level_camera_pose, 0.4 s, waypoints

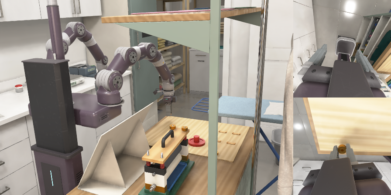R 112 629 1746, 0 100 1, -26 0 -97, 27. L -300 515 1864, 0 100 0, 88 0 -47, 94. Base. Camera 693, -1 28 96, 100 5 0
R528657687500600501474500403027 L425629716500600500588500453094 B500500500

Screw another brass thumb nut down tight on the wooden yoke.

R528657686500600501474501403001 B418498508
